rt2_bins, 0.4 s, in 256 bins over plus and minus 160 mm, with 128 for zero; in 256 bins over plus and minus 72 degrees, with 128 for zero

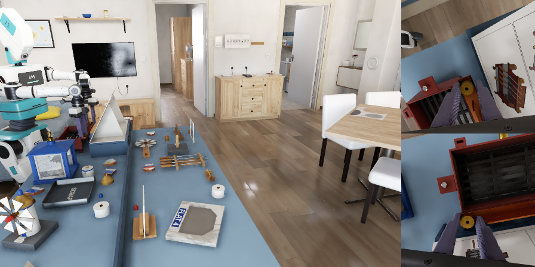R 621 -237 120, 0 0 -100, -4 100 0, 33. L 535 -15 120, 0 1 -100, 99 15 0, 33. Base. Camera 1550 -1543 640, -16 93 -34, 99 17 -1

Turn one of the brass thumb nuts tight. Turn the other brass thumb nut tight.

0 128 128 128 128 128 134 254 128 128 128 128 128 133 255 128 128 128
